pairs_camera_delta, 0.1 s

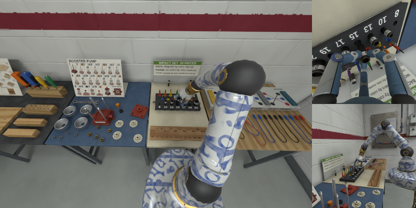R 172 -37 845, -24 29 93, -55 -82 12, 17, tips 0 -15 145, 14 8 146, -16 9 146. Base. Camera 726, 0 -63 -78

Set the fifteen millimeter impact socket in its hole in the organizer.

position x=+0 y=+3 z=+3 rotation rx=-0.3 ry=-0.4 rz=-0.6 grip=-15 thumb thumb_x=+0 thumb_y=+11 thumb_z=-6 index index_x=-21 index_y=-8 index_z=-11 middle middle_x=+20 middle_y=-9 middle_z=-11 | base forward=+0 left=+0 turn_left=+0.0
